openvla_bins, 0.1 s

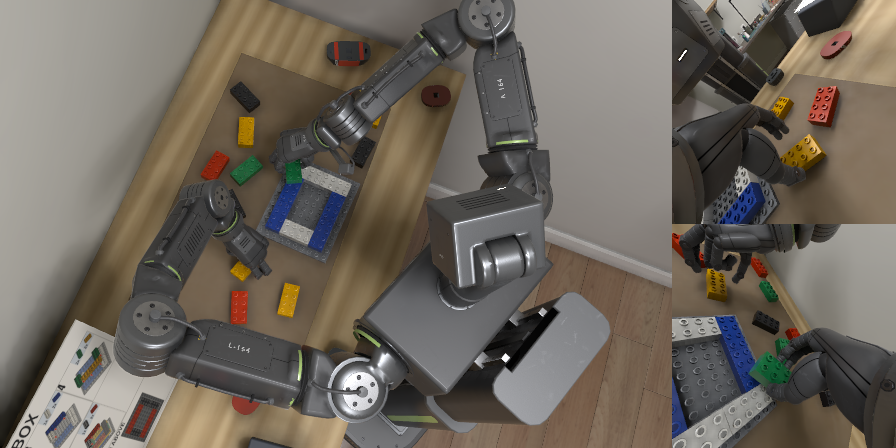R -89 -119 1343, -9 27 96, -99 9 -12, 27, tips 13 18 105, 21 58 105, 5 58 105, -8 36 47, -18 35 43. L -177 76 1313, -9 27 96, -79 -61 10, 50, tips 13 -8 105, 20 -71 105, 5 -71 105, -8 -34 56, -18 -33 50. Base. Camera 1346, 10 -27 -96

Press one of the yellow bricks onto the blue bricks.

130 135 126 128 124 114 37 128 128 128 128 128 128 128 128 128 128 128 128 128 128 128 128 128 128 128 128 128 159 128 128 128 128 128 128 128 128 128 128 128 128 128 128 128 128 128 128
